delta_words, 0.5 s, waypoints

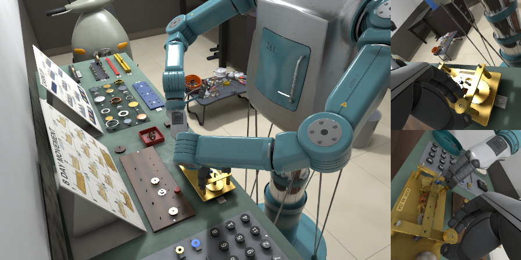R -66 636 759, -1 100 1, 3 1 -100, 29, tips 15 25 124, 24 69 125, 6 69 125. L -4 635 630, 0 100 0, -13 0 -99, 29, tips 15 -25 124, 24 -68 125, 6 -69 125. Base. Camera 717, -2 59 81, 100 4 0

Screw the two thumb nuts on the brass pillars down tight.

R left 1 up 1 near 2 ccw 49 tipright 1 open 1t500500500i500500500m500499500 L right 1 ccw 49 open 1t500500500i500501500m500500500
